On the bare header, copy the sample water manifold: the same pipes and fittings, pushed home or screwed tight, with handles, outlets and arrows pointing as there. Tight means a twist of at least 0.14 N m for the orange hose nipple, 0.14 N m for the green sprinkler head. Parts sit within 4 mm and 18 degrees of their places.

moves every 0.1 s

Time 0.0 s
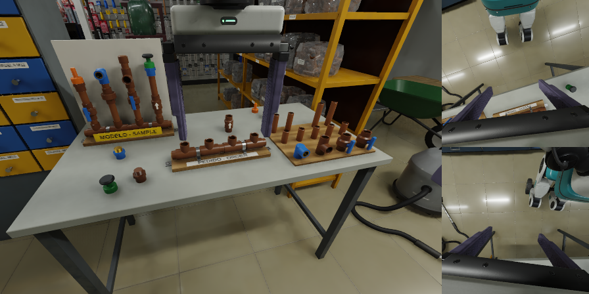C533 R575543290500600500400500491128e615494229 L498546320500600500400500491128e441492273 E496533

hold
R500499500 L500498500
R500495500e500494500 L500494500e500494500
R500489500e500488500 L500489500e500488500
R500484500e500483500 L500485500e500483500
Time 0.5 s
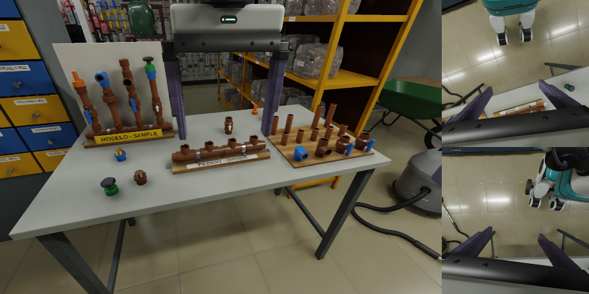C533 R575542290500600500400500491128e615494229 L498545320500600500400500491128e441493273 E496533

R500479500e500481500 L500480500e500481500
R500475500e499479500 L500475500e501480500
R500476500e499479500 L500476500e501480500
R500478500e499479500 L500478500e501480500
R500480500e500480500 L500480500e501480500
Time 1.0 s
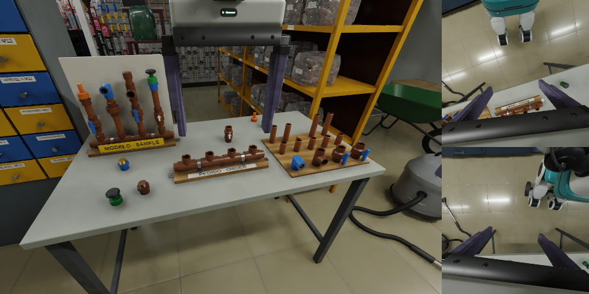C533 R575541290500600500400500491128e615494229 L498544320500600500400500491128e442493273 E496533

R500482500e500481500 L500482500e500480500
R500481500e500481500 L500481500e500480500
R500481500e500481500 L500481500e499480500
R500481500e500480500 L500481500e500480500
R500480500e500480500 L500480500e500480500
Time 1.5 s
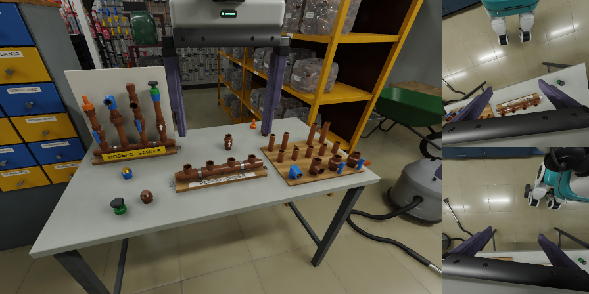C533 R575541290500600500400500491128e615494229 L498544320500600500400500491128e442493273 E496533

R500479500e500480500 L500479500e500480500
R500481500e500480500 L500481500e500480500
R500480500e500480500 L500481500e500480500
R500480500e500480500 L500480500e500480500
R500481500e500480500 L500480500e500480500
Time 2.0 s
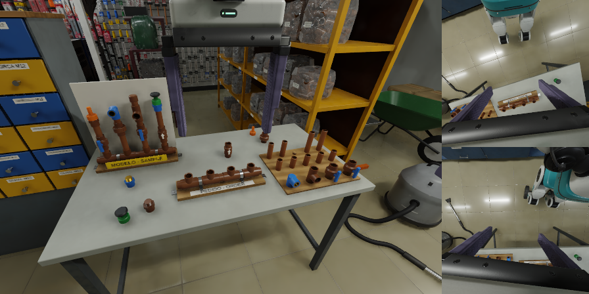C533 R575541290500600500400500491128e615494229 L498544320500600500400500491128e442493273 E496533

R500482500e501481500 L500481500e499480500
R500480500e500480500 L500481500e500480500
R500480500e500480500 L500481500e500481500
R500483500e501482500 L500483500e499481501
R500489500e502484500 L500488500e498483501
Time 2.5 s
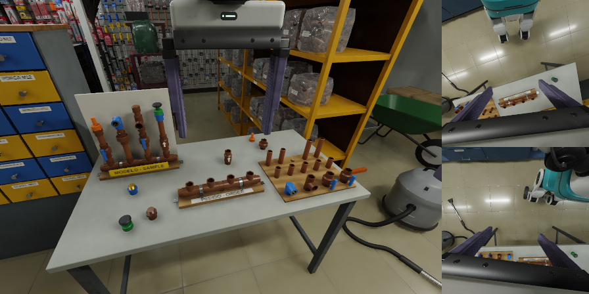C533 R575542290500600500400500491128e615494229 L498545320500600500400500491128e442493273 E496533

R500494500e502491500 L500494500e498490501
hold
hold
hold
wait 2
R501500500
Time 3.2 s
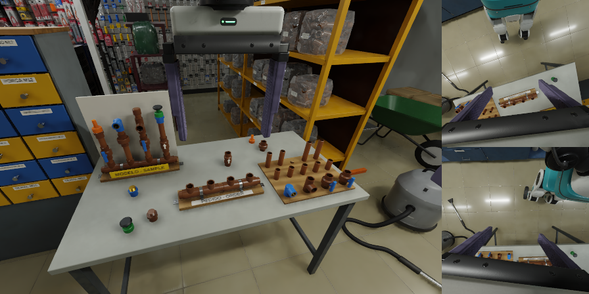C533 R575543290500600500400500491128e615494229 L498546320500600500400500491128e441492273 E496533

R502500500500502500500
R504501500501505501500
R507501501501509502500
R510502500501513502500
R513503500501516503500
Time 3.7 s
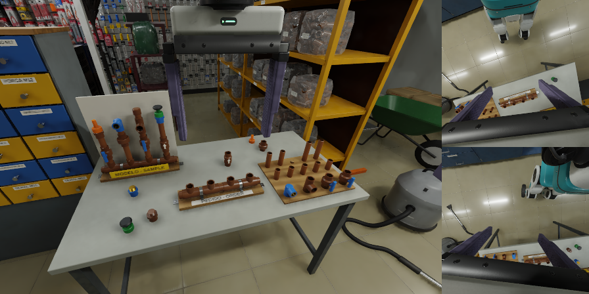C533 R578543290498600501400498505128e617496227 L498546320500600500400500491128e441492273 E496533

R515505500501519504500
R517506500501522505500
R517508500500525505500e512518491
R518511500499527506500e513521492
R518514501498528507500e513522492
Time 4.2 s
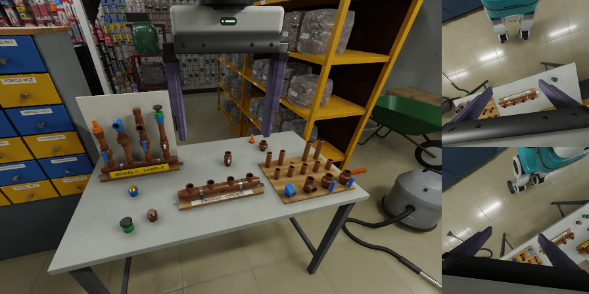C533 R586547290490599505410489542128e624506222 L498546320500600500400500491128e441492273 E496533

R517516502498530507500e513524493
R514518502496531508500e512525495
R511521503495532509500e512528498
R509523505493532509500e512530501
R505525506492532508500e511531506
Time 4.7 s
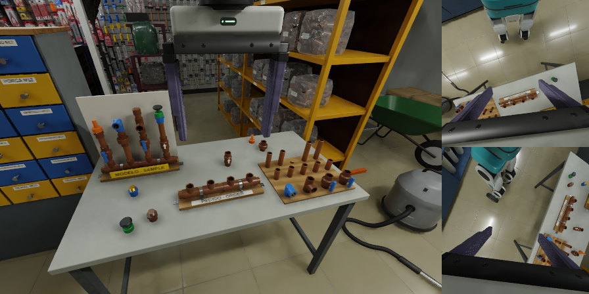C533 R595559292475597508458482589128e631521220 L498546320500600500400500491128e441492273 E496533

R501526507490531508500e510531508
R496526509489530508500e508529513
R493525511488529506500e507529517
R489524512488528505500e505526520
R485523513487527504500e503521522
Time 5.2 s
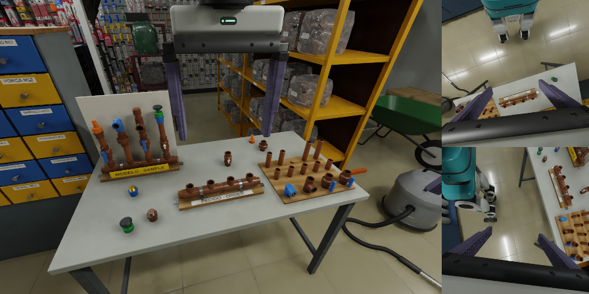C533 R593572297466594505511499599128e635537228 L498546320500600500400500491128e441492273 E496533

R483522514487526502500e502518525
R482520515488525500500e501516527
R481517514488524498500e498513527
R481514513489523497500e496509528
R482512513490522495500e495503526 Le499499501
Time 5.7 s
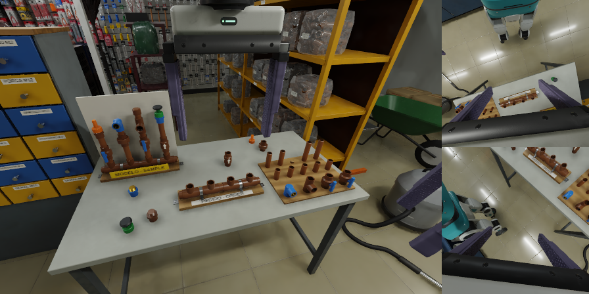C533 R582584305467595498560522577128e634546243 L498546320500600500400500491128e441492273 E496533

R484511513492521493500e494498525 Le499502501
R485509514493522492500e492496526
R487507512494521492500e493494523 Le500501500
R490505510496519492500e493493519
R492503509498517491500e493490517
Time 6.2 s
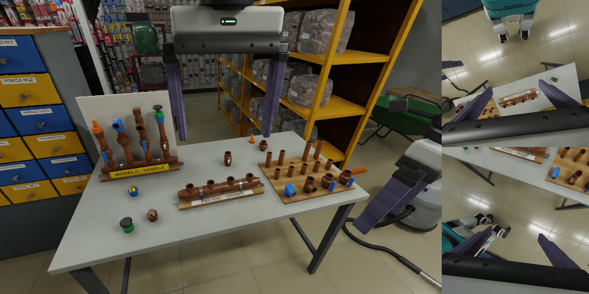C533 R574588312480598496587519545128e630543256 L498546320500600500400500491128e441493273 E496533

R494502508498516491500e493489516
R496501508499515492500e493489514
R498501508500514493500e494490511
R500500507501512494500e495491508
R500499505501509495500e496492506
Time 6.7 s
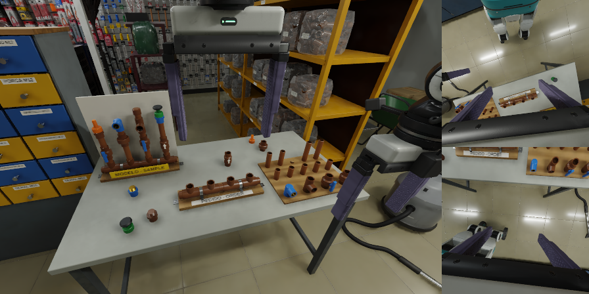C533 R572589316494600498598507520128e626537264 L498546320500600500400500491128e441493273 E496533

R500499504501507496500e496492505
R500499503501506497500
R500499502501504498500
hold
hold
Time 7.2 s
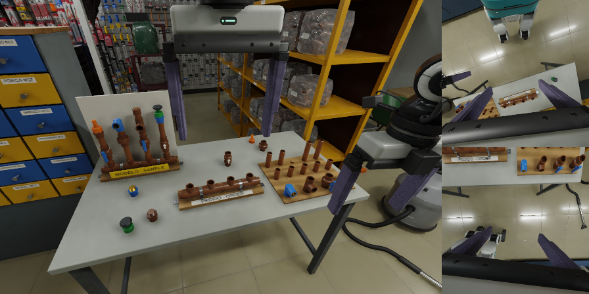C533 R572588317500600500600500509128e625535266 L498546320500600500400500491128e441493273 E496533

hold
L501501500
L502503499499500499500
L503505499
L504508499498500498500
L507511498498500497500e496508508
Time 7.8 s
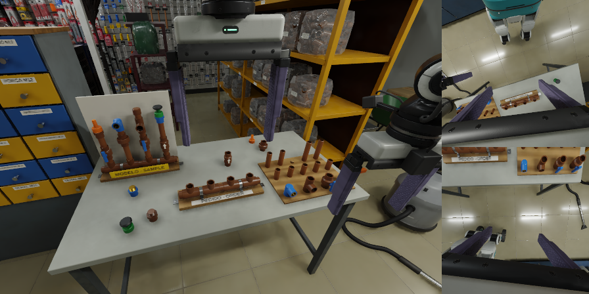C533 R572588317500600500600500509128e625535266 L500549320502600498400502491128e441494274 E496533

L508512497497500496500e494511510
L509514497497500496500e494513511
L511516496496500495500e494515512
L513517495495499494500e493518513
L514517494495499493500e492521514
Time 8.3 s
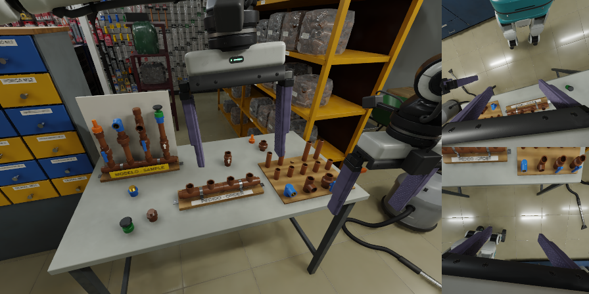C533 R572588317500600500600500509128e625535266 L506557318512599491401511490128e437502281 E496533

L515518493495499492500e491523515
R500500500 L516517492495498491500e490526516
L517516492494497490500e489529515
L518515492494497489500e489531514
L519513492494496488500e488534513
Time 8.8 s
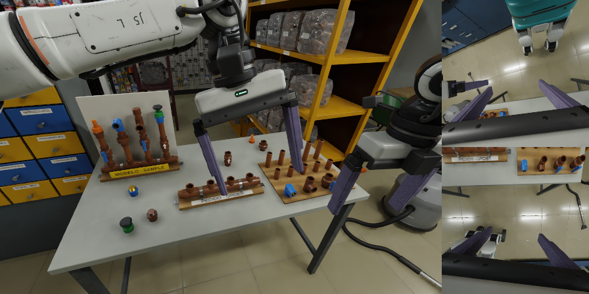C533 R572588317500600500600500509128e625535265 L515566313531593482406528483128e431517288 E496533

L518510493493495488500e488537511
L517507494492493487500e489540510
L516505496492492486500e486543507
L513503498492491485500e484545504
L511500501491489484500e485547502
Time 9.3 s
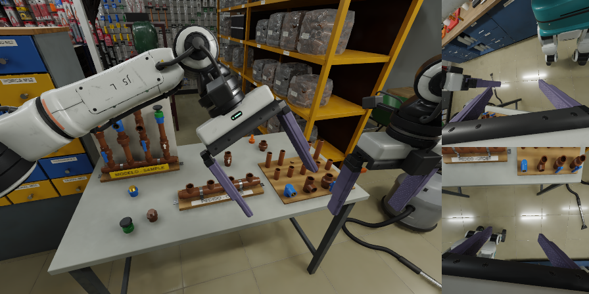C533 R572588317500600500600500509128e625535266 L524569311558578476420548464128e424540293 E496533

L508497505490487484500e486547498
L504496510490486484500e486548494
L499496514490484484500e485549490
L493496518490482484500e485549486
L486496522489481485500e485549481
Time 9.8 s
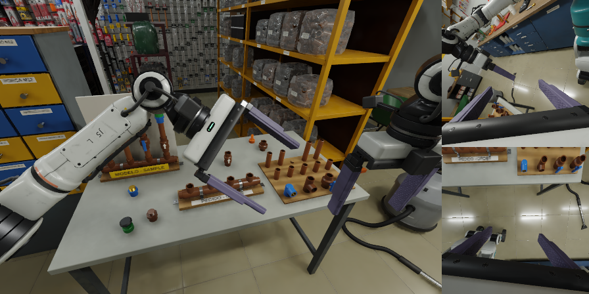C533 R572588317500600500600500509128e625535265 L523567319585552486454558433128e416566289 E496533

L480498526489480485500e486547477
L474502529489478485500e485545473
L466505531489477486500e486544469
L459508531489477487500e487540466
L452512531489476488500e486536463
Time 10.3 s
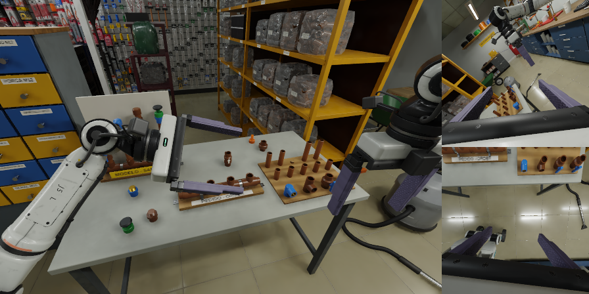C533 R572588317500600500600500509128e625535265 L504569335595527518504548412128e408591272 E496533

L446516529489475490500e486533460
L441519525490475491500e487530458
L437521521491475492500e488525456
L433522516491475493500e488521454
L431523510492475495500e488516454
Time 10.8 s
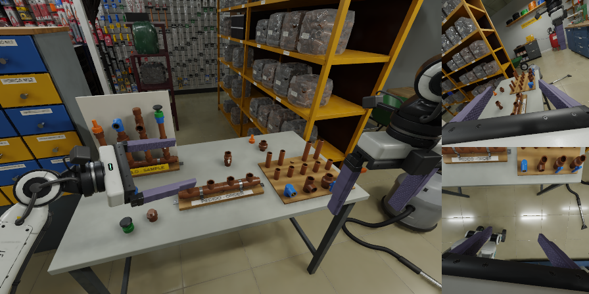C533 R572588317500600500600500509128e625535265 L469580346579519558553527419128e401607248 E496533

L430523505493476497500e488512454
L430521500494477498500e489508454
L432518495496477498500
L435515491497478499500
L439513488497480499500
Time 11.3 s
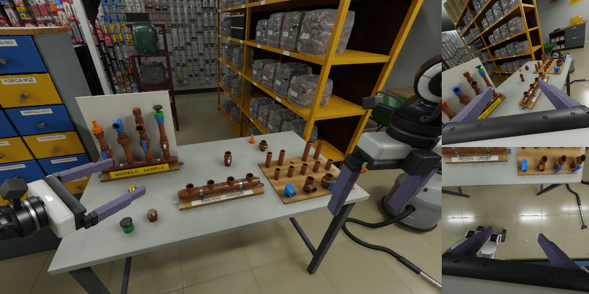C533 R572588317500600500600500509128e625535266 L430591343548523585583518448128e396611222 E496533

L443511486497480498500e497499462
L448511485497480496500e501500463
L451512483498480494500e508502464
L453512481499480493500e514502465
L455511479500481493500e516501467
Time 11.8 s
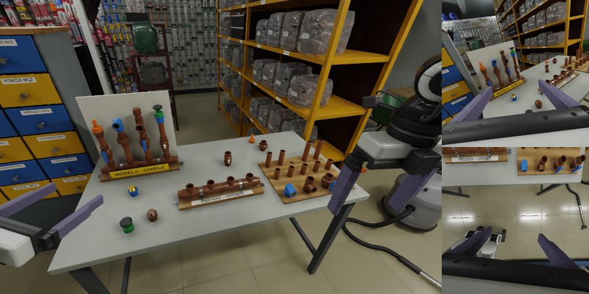C533 R572588317500600500600500509128e625535266 L402597333515523596598507482128e398611201 E496533

L457510477500482494500e515500469
L460509475500483496500e514498471
L463507475500485497500e514496473
L466505475501486497500e513495475
L470503475501487498500e512495477
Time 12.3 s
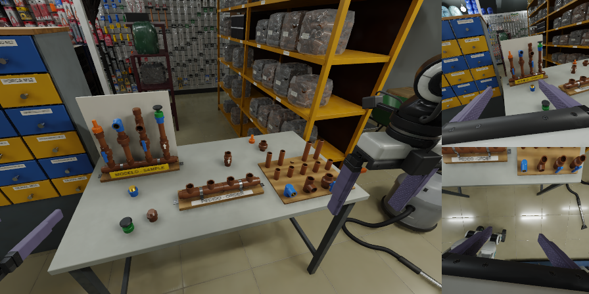C533 R572588317500600500600500509128e625535266 L381601318488522597599500512128e405609185 E496533

L474501477500489499500e511495480
L477501479500491500500e509495484
L481501481501493501500e508495485
L485499484501494501500e507496488
L488498488500495500500e506496491
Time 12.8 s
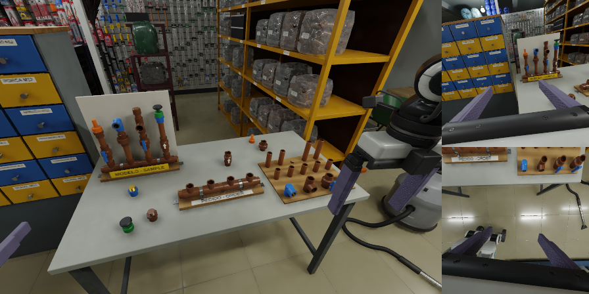C533 R572588317500600500600500509128e625535266 L370600308474521594596500527128e410605175 E496533

L491499491500496500500e505497494
L494500494e504499495
L497500497500499500500e502500497
L499500499e501500499
hold
hold
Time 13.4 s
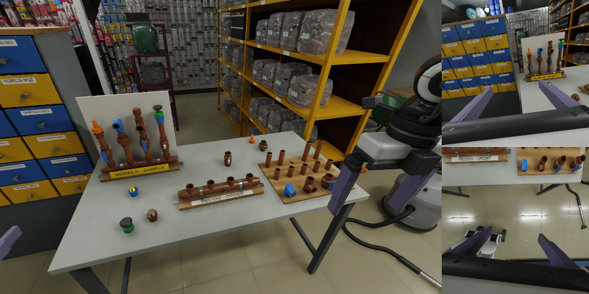C533 R572588317500600500600500509128e625535266 L368601305471521593596500529128e411605173 E496533

hold
B500500493
B501500478
R501500500 L501500501 B503500461
B504500447
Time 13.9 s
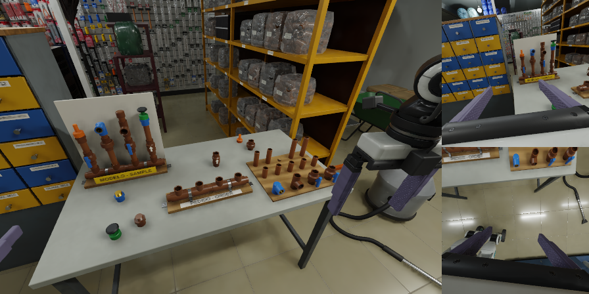C533 R572588317500600500600500509128e624535268 L368601306471521593596500529128e412605171 E496533

R501501500 L501500501 B504500439
R501500499 B503500438
B503500442
B503500452
B502500466
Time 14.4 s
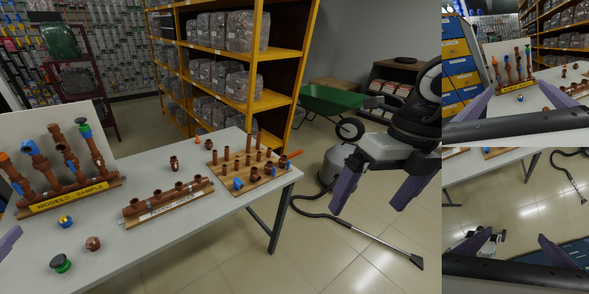C533 R573589317499600500600500509128e625535267 L368601306471521593596500530128e412605172 E496533

R499500501 B501499483
R498500500 L499500498 B504499496
B514500502
B527501502
B538500501
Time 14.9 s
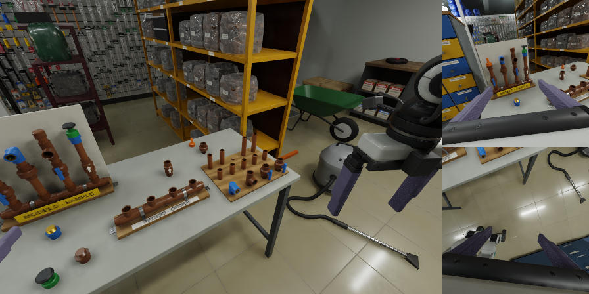C533 R572588317500600500600500509128e626535264 L368601305471521593596500529128e412605171 E496533

B548500500
B555500500
B560500501
B562500501
B561500501
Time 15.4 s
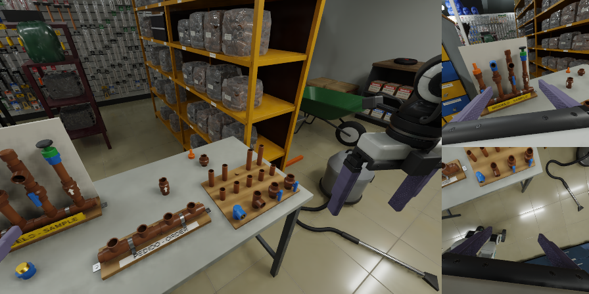C534 R572589317500600500600500509128e626535262 L368601305471521593596500529128e412605170 E496533

B558500501
B553500501
B545500501
B535500501
R500499499 B524500500
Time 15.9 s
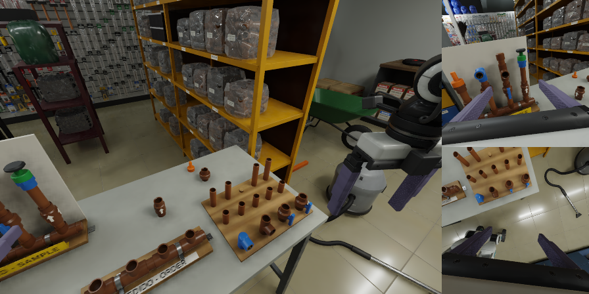C534 R572589317500600500600500509128e625535265 L368601305471521593596500529128e412605173 E496534

B512500500
B503500503
B500500512
B501500523
B502500535
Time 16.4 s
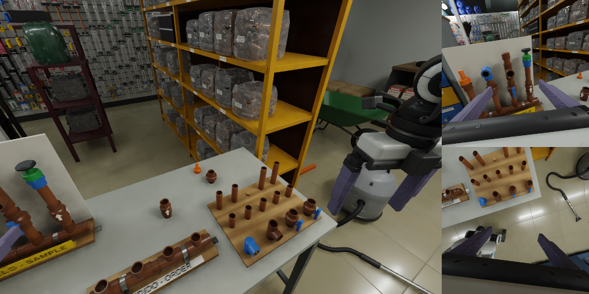C533 R572589317500600500600500509128e625535266 L368601305471521593596500529128e412605174 E496533

R499500501 L499500500 B503500545
L499500499 B504500554
B504500561
R499500501 L499501500500499500500 B504500567
B505501572
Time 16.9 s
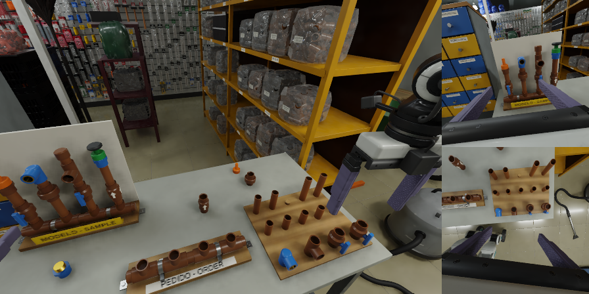C533 R572588318500600500600500509128e626535262 L368601305471521593595500530128e411605175 E496533

B505501575
L500500500 B504500575
B504500574
B504500571
B504500567
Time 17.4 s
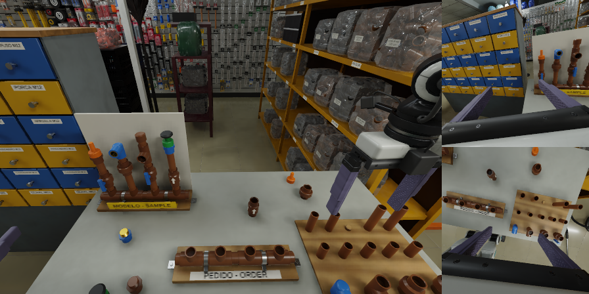C533 R572588317500600500600500509128e626535262 L368601305471521593595500530128e411605175 E496533

B504500561
B503500553
R501500500 B503500544
L500500501 B502501534
B501501523
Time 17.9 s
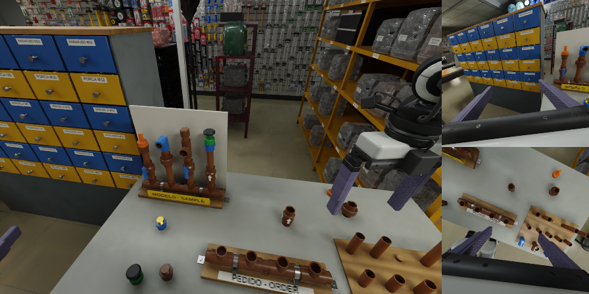C534 R572589317500600500600500509128e626535265 L368601305471521593595500530128e412605174 E496533

R500500499 B501500511
R501500499 L502499500
L502499501
hold
L499501500500501500500
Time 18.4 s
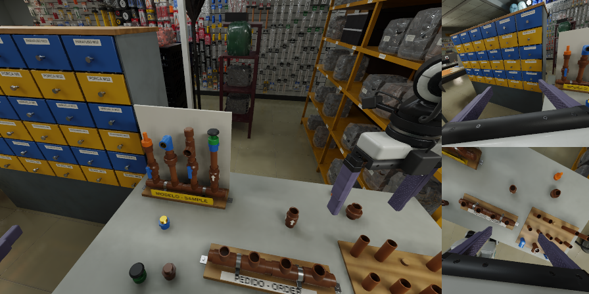C533 R572589317500600500600500509128e625535266 L368600305470521593595500530128e412606174 E496533

hold
hold
hold
L500500500 E490506
E467520
E441535
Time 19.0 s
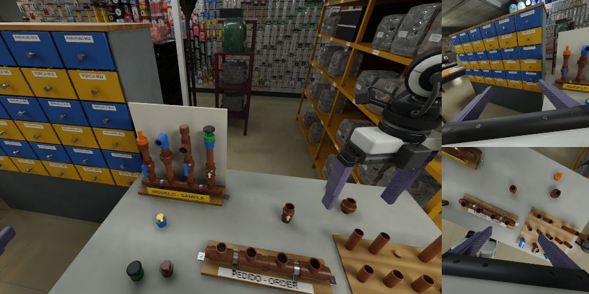C534 R570588319500600500599500512128e624534269 L366600302469521593595500532128e413604171 E494534

E427543
E436538
hold
hold
hold
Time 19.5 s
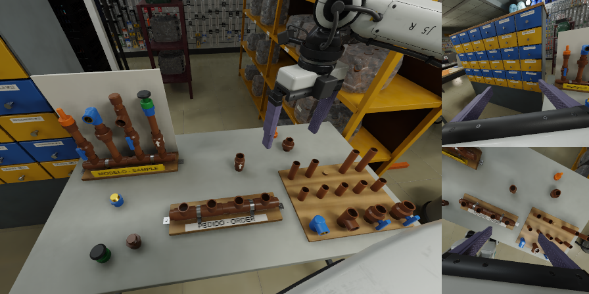C545 R539584338500600500591500541128e606530306 L350596260442521579581500559128e434600149 E477545

hold
hold
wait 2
R504500500500500500460
R509502500500501500460
R518510499500502500460
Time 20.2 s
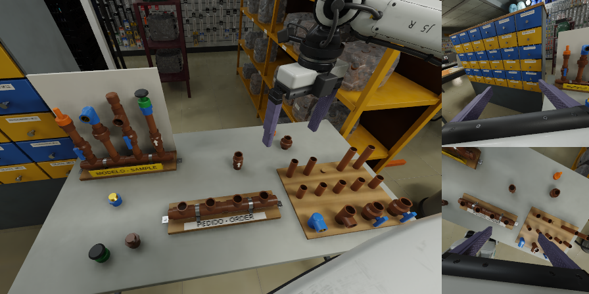C545 R540584338500600500591500542128e606531306 L350596258442521578580500560128e435600149 E476545

R527520499500504500500
R532528499500505500460
R534533498500506500460
R531538498500507500470
R526541499500507500500
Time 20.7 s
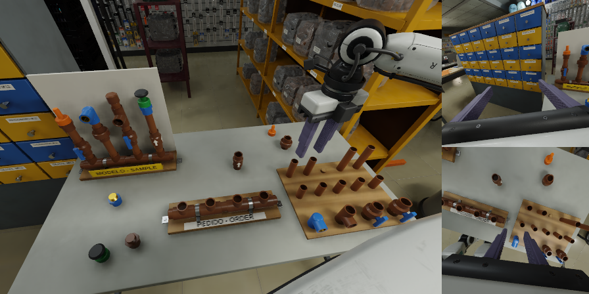C545 R556601337499600500595501532046e618539294 L350596258442521578580500560128e435600148 E476545

R520543500500506500500
R516545500500506499500
R512546500501507499500
R508546500501506500500
R505540499501505500500
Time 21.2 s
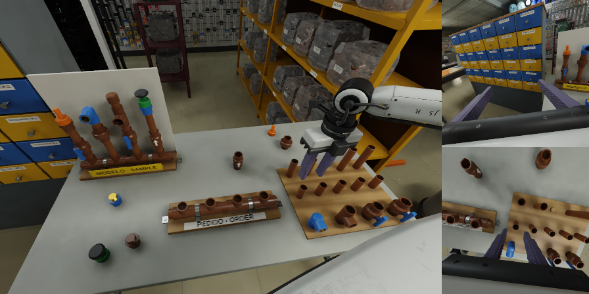C545 R564626338500600500598500520046e620543290 L350596258442521578580500560128e435600148 E476545

R502532500500504500500
R500522500
R500512500
R500505500
R500502500
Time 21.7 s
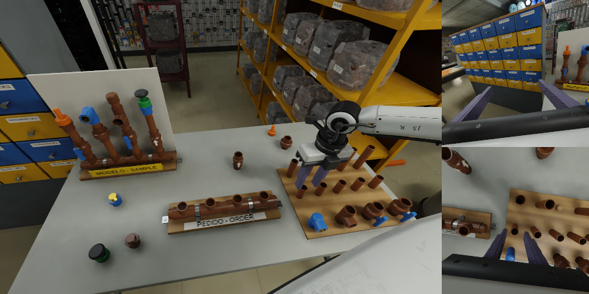C545 R565637337500600500599500517046e619544292 L350596258442521578580500560128e435600149 E476545

R500501500
hold
hold
R500505500
R499512500501501500500
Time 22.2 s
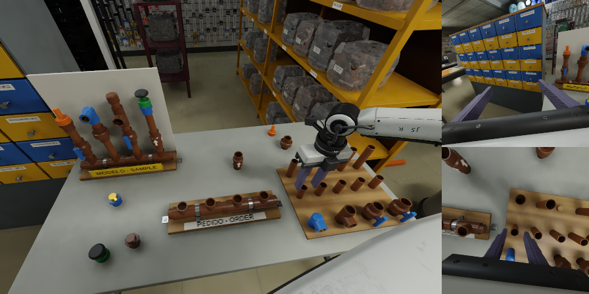C545 R565638338500600500599500517046e619544293 L350596258442521578580500560128e435600149 E476545

R499519500
R499521500
R500517500e497499507
R500511500
R500504501
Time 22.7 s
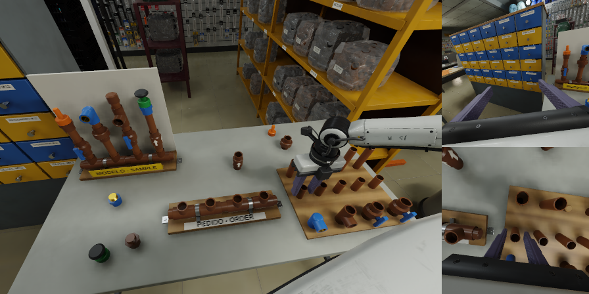C545 R565647337500600501599500516046e617545296 L350596258442521578580500560128e435600148 E476545

hold
R500500500
R500500500500500500460
R500500500500500500460
R500500500500500500460
R500500500500500500460
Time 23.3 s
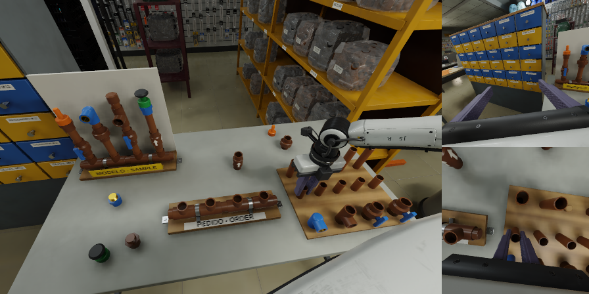C545 R565648337500600501599500516024e617545296 L350596258442521578580500560128e435600149 E476545

R500500500500500500476
hold
R500496500
R500489500
R500485500
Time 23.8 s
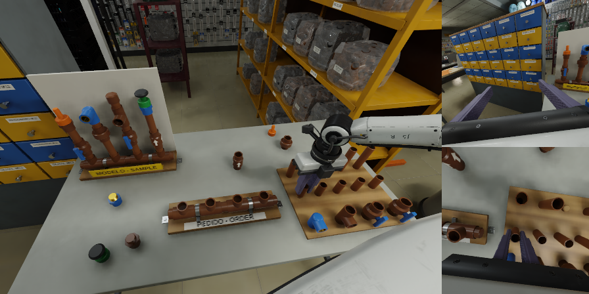C545 R565644337500600501599500516024e617544295 L350596258442521578580500560128e435600148 E476545

R500486500
R500491500
R500496500
hold
hold
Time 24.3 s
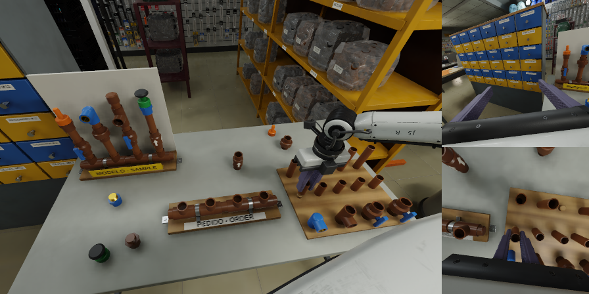C545 R565641337500600500599500516024e618544293 L350596258442521578580500560128e435600149 E476545

R498492500
R494484499
R482476496
R469473494
R458477492
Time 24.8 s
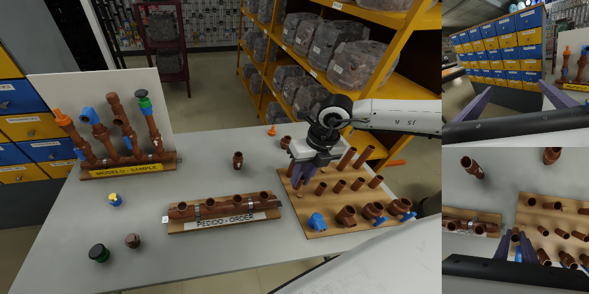C545 R557631336500600501599500516024e617543295 L350596258442521578580500560128e435600149 E476545

R451484491
R448490491e471495533
R447494490e465494533
R447496490e461495532
R447497490e458497530
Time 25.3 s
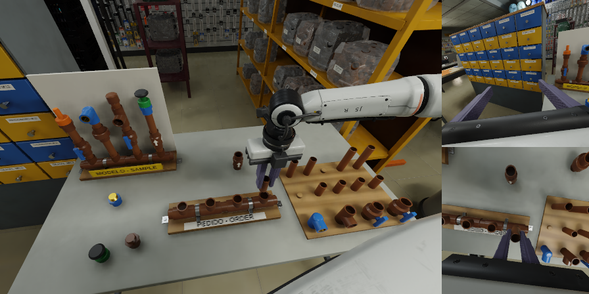C545 R526626329501600501599499516024e599540313 L350596258442521578580500560128e435600149 E476545

R447497490e458499526
R447498490e455499523
R447498491e453499520 Le500498500
R447496491e452499516
R447498490e449500512
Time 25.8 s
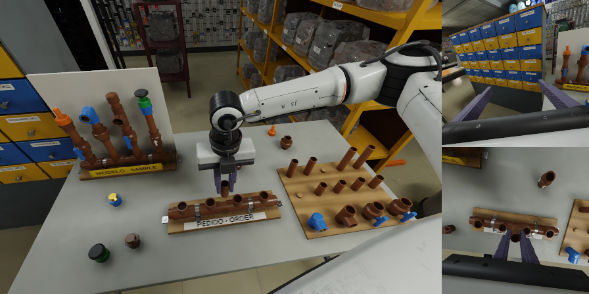C545 R496624323501600500599499516024e571539325 L350596258442521578580500560128e435600149 E476545

R447499490e450501508 Le500499500
R448498491
R451500491
R459503492
R470506495
